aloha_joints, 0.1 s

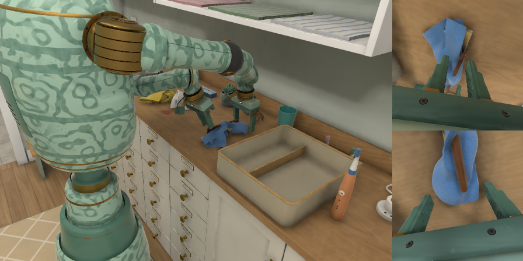R joints 84 3 -120 42 -96 68 -160, 596 -102 28, 9 0 -100, 0 100 0, 80. L joints 35 -6 -60 93 46 -120 104, 420 -87 74, 40 -10 -91, 0 99 -11, 27. Torso joints 389. Base. Camera -200 -851 600, 52 70 -49, 81 -58 3
[0.609, -0.110, -1.040, 1.629, 0.800, -2.089, 1.811, 0.25, 1.470, 0.058, -2.097, 0.730, -1.673, 1.188, -2.785, 0.73, 0.389, 0.000, 0.000, 0.000]

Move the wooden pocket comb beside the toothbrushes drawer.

[0.608, -0.106, -1.043, 1.628, 0.796, -2.079, 1.807, 0.25, 1.466, 0.056, -2.097, 0.727, -1.674, 1.185, -2.784, 0.73, 0.389, 0.000, 0.000, 0.000]
